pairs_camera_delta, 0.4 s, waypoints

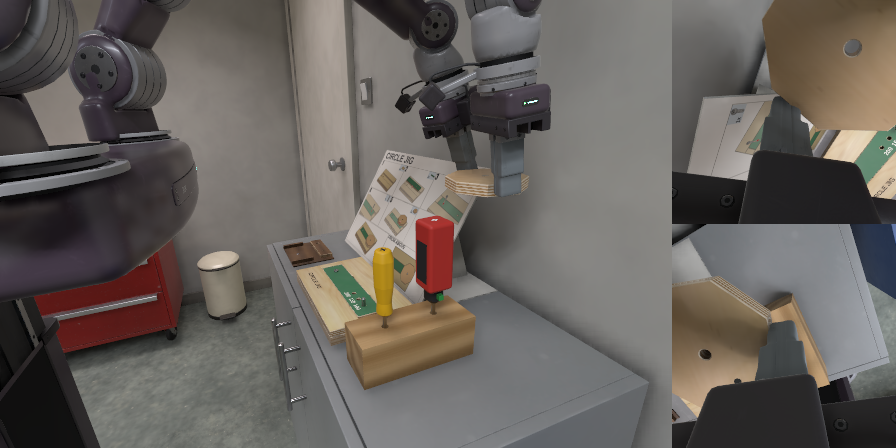R 228 -51 448, 20 91 37, 8 36 -93, 0. L 222 -94 570, 37 86 35, -81 48 -34, 0. Base. Camera 1183, -7 -95 -32

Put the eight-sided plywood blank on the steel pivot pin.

R: position x=-88 y=-6 z=+29 rotation rx=+1.5 ry=+9.3 rz=+3.2 | L: position x=-66 y=-2 z=+18 rotation rx=+0.1 ry=+10.4 rz=+3.3 | base forward=+0 left=+0 turn_left=+0.0
